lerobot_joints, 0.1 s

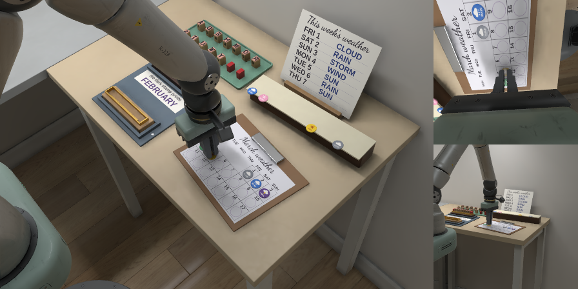R joints 20 32 11 119 -12 30 -81, 475 -83 804, 0 0 -100, -99 16 0, 5. Torso joints 470. Camera 152 -555 1548, 36 50 -79, 74 -67 -9
{"j1.pos": 20.3, "j2.pos": 32.5, "j3.pos": 11.3, "j4.pos": 118.8, "j5.pos": -12.1, "j6.pos": 29.7, "j7.pos": -80.8, "grip.pos": 5, "t1.pos": 470.3}

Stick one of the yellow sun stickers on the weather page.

{"j1.pos": 20.2, "j2.pos": 32.9, "j3.pos": 11.2, "j4.pos": 118.8, "j5.pos": -12.2, "j6.pos": 29.2, "j7.pos": -80.7, "grip.pos": 0, "t1.pos": 470.3}
